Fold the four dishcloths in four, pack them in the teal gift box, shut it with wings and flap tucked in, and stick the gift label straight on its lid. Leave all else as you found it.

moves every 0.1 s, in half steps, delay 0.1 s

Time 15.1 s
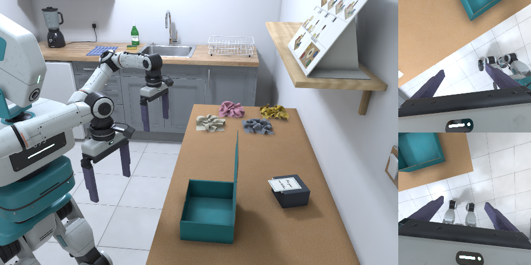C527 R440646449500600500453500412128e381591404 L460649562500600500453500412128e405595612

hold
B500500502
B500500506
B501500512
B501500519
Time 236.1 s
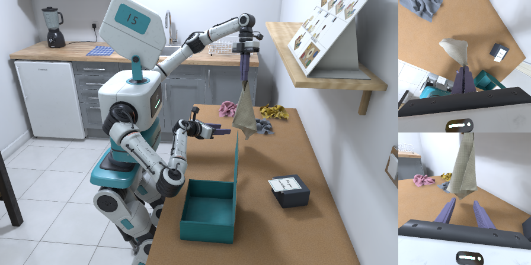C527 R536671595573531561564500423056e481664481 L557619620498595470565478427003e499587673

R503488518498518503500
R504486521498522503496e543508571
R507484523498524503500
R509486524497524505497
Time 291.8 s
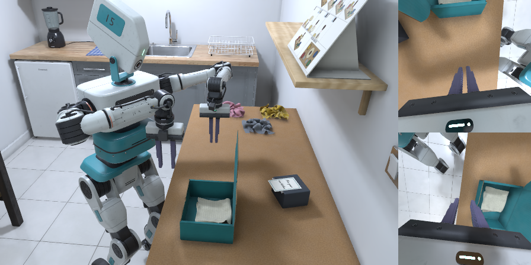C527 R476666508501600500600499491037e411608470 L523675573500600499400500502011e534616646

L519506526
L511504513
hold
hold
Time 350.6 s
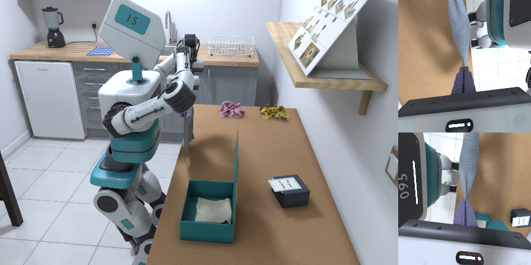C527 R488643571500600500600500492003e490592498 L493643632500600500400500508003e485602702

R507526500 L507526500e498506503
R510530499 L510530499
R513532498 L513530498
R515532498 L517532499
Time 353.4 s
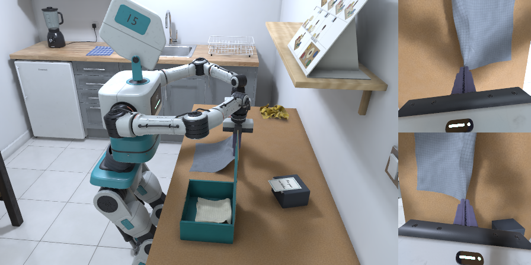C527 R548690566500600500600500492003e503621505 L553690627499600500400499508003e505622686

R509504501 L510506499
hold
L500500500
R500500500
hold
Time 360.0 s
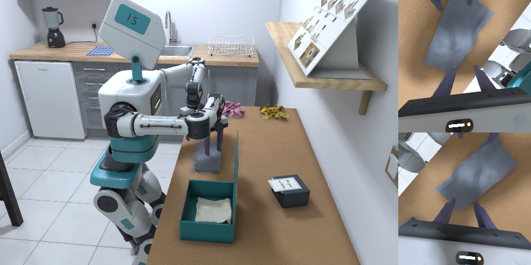C527 R522696584500600500580500560059e505624510 L497696618500600501420500440058e501623693

R518502520501470498500 L499502478498470499500
R515504521501470498500 L499504478497470501500
R515504521500468500500e503498525 L500504477499468502500e514494478
R514506523500468500500 L503506476500466500500
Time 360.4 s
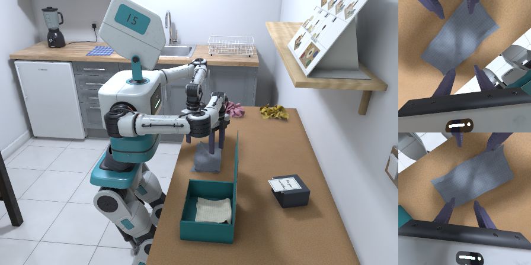C527 R526697588500600500564500577059e506625515 L497697613500600500436500423058e504623688

R512506522501468498500 L503506476500468500500
R511508521501466498500 L504508479500468500500
R511508521500468500500 L505508480500468500500
R506508520500470500500 L506508478498468499500
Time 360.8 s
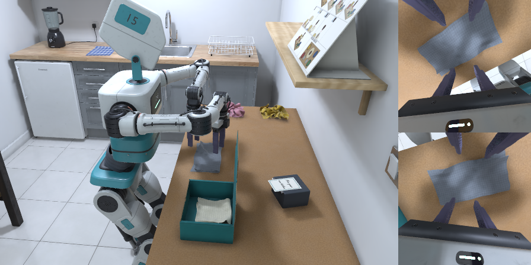C527 R529698593500600500543500590059e506626521 L498698608500600501457500410058e508623682

R506508518501470498500 L507508481498470499500
R504508517501472498500 L508508484500472500500
R503508514500476500500 L507508485500476500500
R502508513500478500500 L506508487500480500500
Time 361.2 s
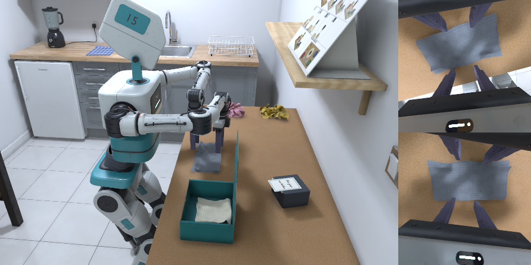C527 R530700597500600500522500598059e506628525 L500700604500600500478500402058e510624678

R501508510500482500500 L506508490500482500500
R500506507500486500500 L505506491500486500500
R500504504500490500500 L503504495500490500500
R501502503
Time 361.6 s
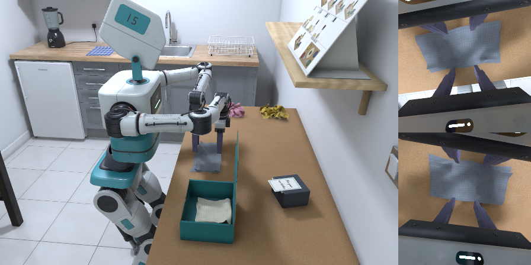C527 R530701599500600500509500600059e506629528 L501701602500600500490500400058e511625675

L501500498
hold
hold
R498508499 L500508500
R497518501 L502518501
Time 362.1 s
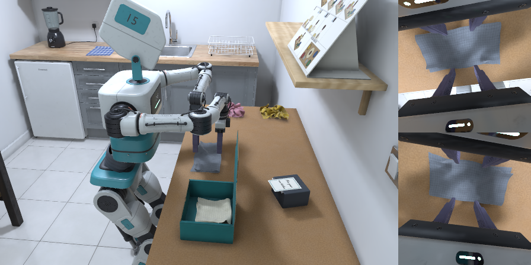C527 R530702599500600500508500600059e506629528 L501702601500600500492500400058e511625675

R496526500e500506500 L502526501
R496530500 L503530499e502510501
R497528501 L501528498e502510497
R497526501 L501524498e502508497
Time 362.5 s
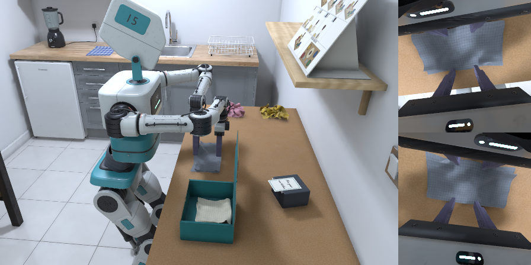C527 R529707599500600500508500600059e506631528 L501707601500600500492500400058e511628675

R500522500 L500522500
R500516500 L502518501
R500516500 L499516502
R498516499 L500514500
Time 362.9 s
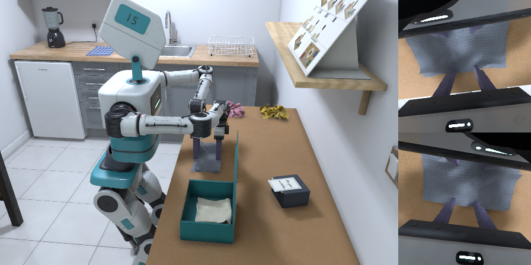C527 R529711599500600500509500600059e506633528 L501712601500600500492500400058e512630674

R500510500 L500510500
R500506500 L500506500
hold
hold
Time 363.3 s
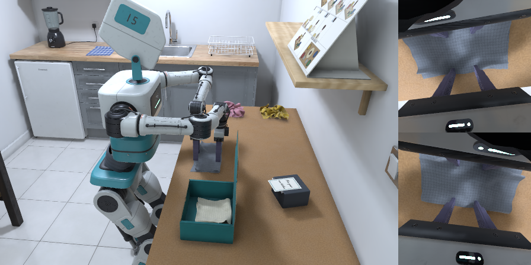C527 R529714599500600500509500600058e506635528 L501713601500600500492500400058e512631674

R500504500500500500497 L500504500500500500496
hold
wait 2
R500504500500500500497
hold
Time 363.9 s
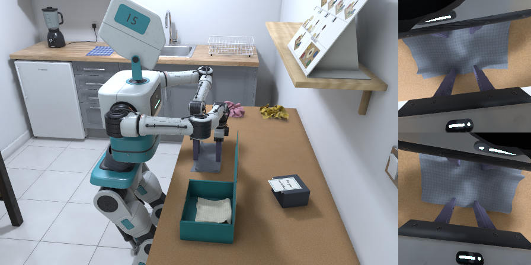C527 R529714599500600500509500600056e506635528 L501713601500600500492500400055e512631674

hold
R500504500500500500497 L500504500500500500497
hold
L500504500500500500497
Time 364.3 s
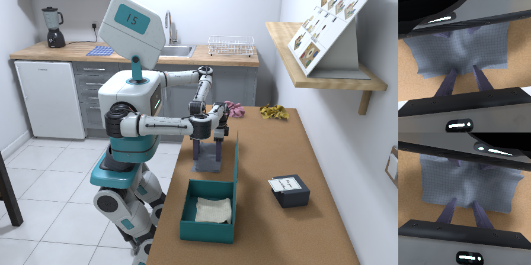C527 R529714599500600500509500600051e506635528 L501713601500600500492500400052e512631674

R500504500500500500497
L500504500500500500497
hold
hold
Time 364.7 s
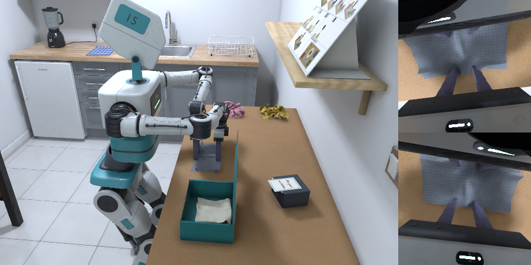C527 R529714599500600500509500600048e506635528 L501713601501600500492500400047e512631674

R500504500500498500497 L500504500501500503497
hold
L499506502500500500500
hold
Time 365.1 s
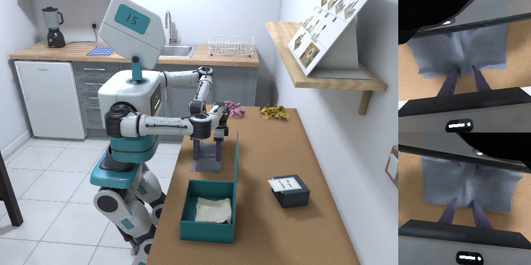C527 R529714599500600500508500600045e506635528 L501713601500600500492500400044e512631674

R501504498499500502497 L499504502500500500497
hold
L502506501
hold
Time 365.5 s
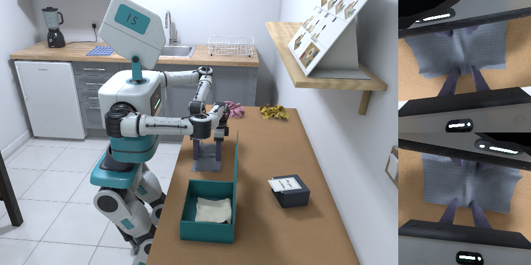C527 R529714599500600500508500600043e506635528 L501713601500600500492500400042e512631674

R500504500500500500496 L500506500500500500497
hold
L499506502500500500497
hold
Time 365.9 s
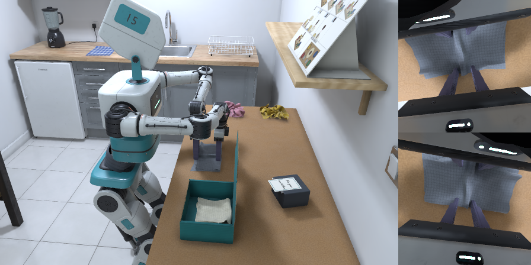C527 R529714599500600500508500600039e506635528 L501714601501600500492500400037e512631674

R501504498500500500497 L499506502501500503497
hold
R501506498500500500497 L500506500
L500506500500500500500
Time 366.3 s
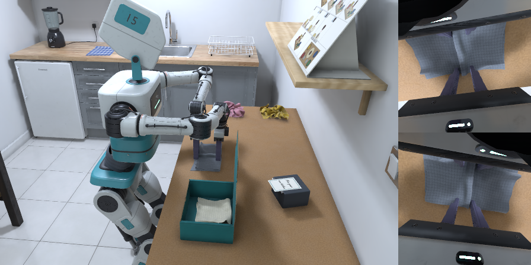C527 R529714599500600500508500600034e506635528 L501714601500600500492500400035e512631674

R500504500500500500497 L500506500500500500497
hold
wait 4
R500506500500500500497 L499506502500500500496
hold
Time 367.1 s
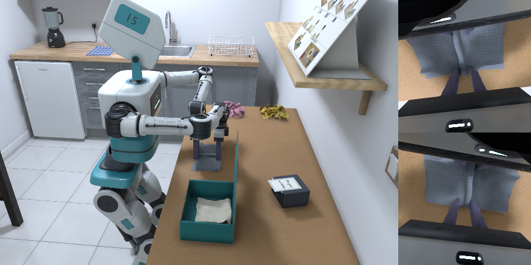C527 R529714599500600500508500600031e506635528 L501714601500600500492500400032e512631674

hold
hold
hold
hold
R500506500500500500496 L502506501500500500496
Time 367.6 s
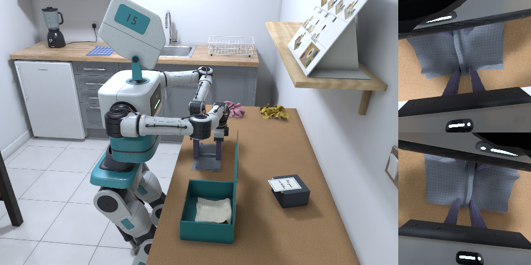C527 R529714599500600500508500600029e506635528 L501714601500600500492500400029e512631674

hold
hold
hold
R500506500499502502496 L499506502502500501496
hold
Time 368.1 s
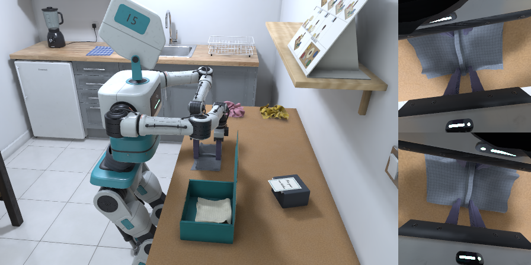C527 R529714599500600500508500600025e506635528 L501714601501600500492500400025e512631674

R501506498500500500500
hold
R501506498500500500496 L500506500499500502496
hold
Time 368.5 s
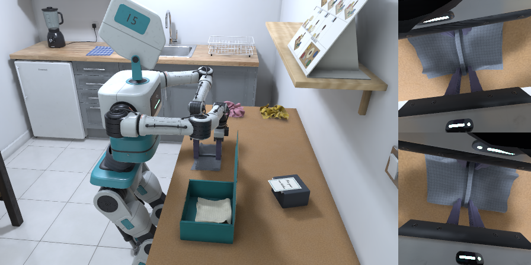C527 R529714599500600500508500600022e506635528 L501714601501600500492500400022e512631674

hold
hold
R500506500500500500495 L499506502500500500495
hold
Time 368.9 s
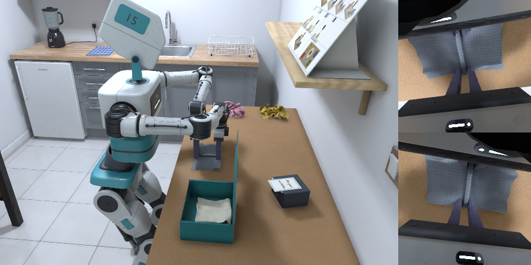C527 R529714599500600500508500600015e506635528 L501714601500600500492500400014e512631674

hold
hold
R500506500500500500496 L500506500502500501496
R500506500500500500505
R501506498
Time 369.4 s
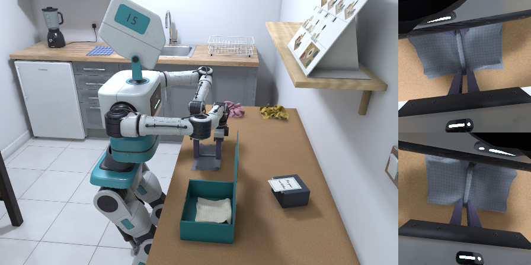C527 R529714599500600500508500600014e506635528 L501714601500600500492500400012e512631674

hold
R501506498499500502492 L499506502499500502495
hold
R502506497500500500503
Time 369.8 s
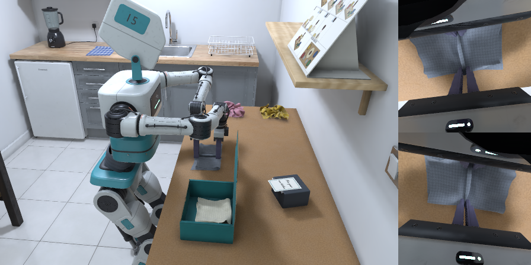C527 R529714599500600500508500600005e506635528 L501713601500600500492500400011e512631674

hold
hold
hold
R500500500500500500500 L500500500500500500500
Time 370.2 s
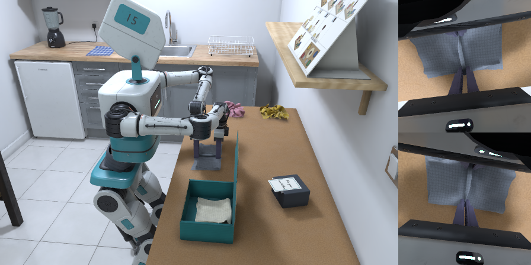C527 R529714599500600501508499600005e506635528 L501714601500600500492500400011e512631674

hold
L500502500
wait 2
R503494499 L500494500
R502484501 L500484500
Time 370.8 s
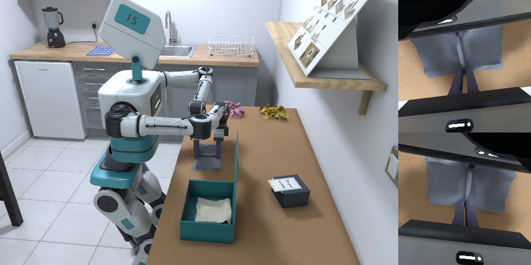C527 R529713599500600501508499600006e506635528 L502713601500600500492500400011e512631674

R500474500500500500495 L500474500
R500468500 L500470500
R500464500 L500464500
R500462500 L500460500
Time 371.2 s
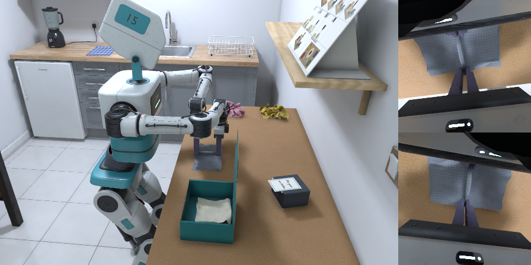C527 R529708599500600501508499600006e506633528 L502708601500600500492500400011e511629675

R501460498 L500458500
R500458500 L499458502
R500454500 L498456499
R501450498500502500500e498466499 L501452498500502500500
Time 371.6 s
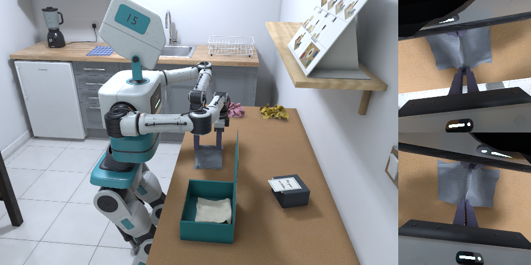C527 R529699599499600501508499600004e506628527 L502699601500600500492500400011e511624676

R501446494500504500500e498464496 L502446497500504500500
R502444492500504500500 L502444497
R502444492500504500500 L502444497502504501500
R504446490500506500500 L502446497502506501500e496466495
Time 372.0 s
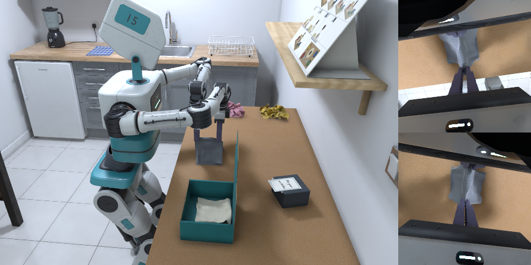C527 R529688598500600501510499599004e506622526 L502688601500600499490499400011e510618676

R505452489500506500500 L503452495500506500500
R505458489500506500500 L504458493500508500500
R502468485499508502500 L502466492499508502500
R504472482500510500500 L504474490500510500500
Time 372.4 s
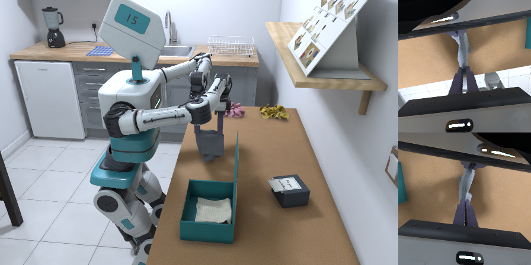C527 R530677596500600501514499599004e505616525 L503677600500600500485500401011e509612674

R505476477500514500500 L506476487500512500500
R503476472500516500500 L507476485500514500500
R502476466498516499500 L508476484500516500500
R502476462498518499500 L507478481500520500500
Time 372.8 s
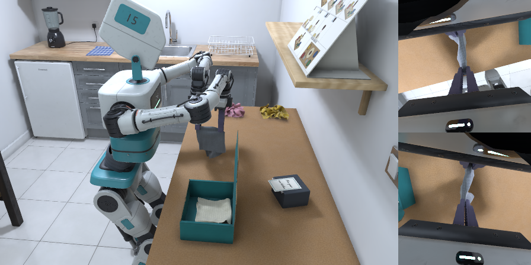C527 R531671591499600501524499597004e505614521 L504671597500600500476500403011e509610672

R503478457500522500500 L509478477500522500500
R504480455500524500500e490484463 L510480476500522500500
R503480453499524502500e488484462 L511480474500524500500
R501480452499524502500e488488462 L511480474500524500500
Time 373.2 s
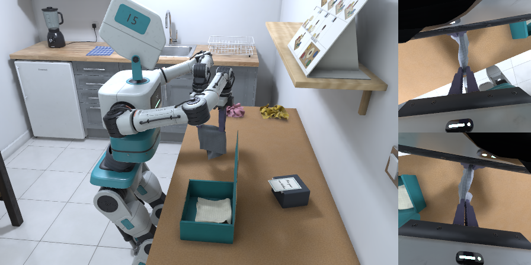C527 R531666582500600501539499592004e503611513 L506666592500600500461500408011e511608667

R500482451500526500500 L512482472500524500500
R501482449500526500500 L512482470500526500500
R501484449500526500500 L513482471500526500500
R498486450499526502500 L515484472500526500500
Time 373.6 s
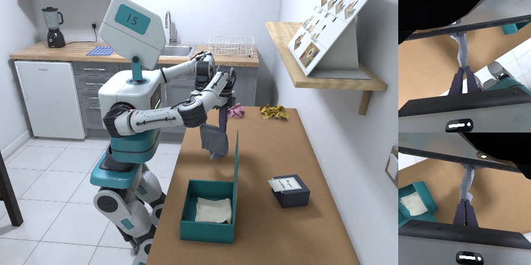C527 R531662571500600501556499583004e500609503 L508662586499600500444500417011e512607660

R497486451497526501500 L513486471498526499500
R498486454498524499500 L513488471498524499500
R498486457500524500500 L514490473500524500500
R498488457500522500500e483490471 L514490473500522500500
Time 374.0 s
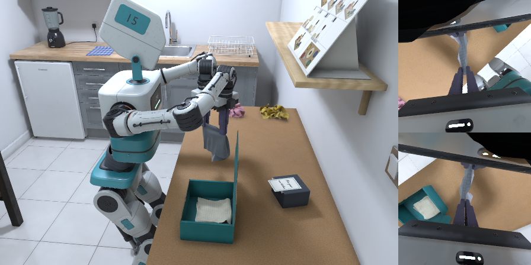C527 R531659561500600501571499571004e496608495 L512659580499600500429499430011e513607653

R498492461500520500500e482490472 L513490475501520498500
R498492466500518500500 L512492477501518498500
R497494470499518502500 L511494478500516500500
R498494473499516502500 L509494482498514499500
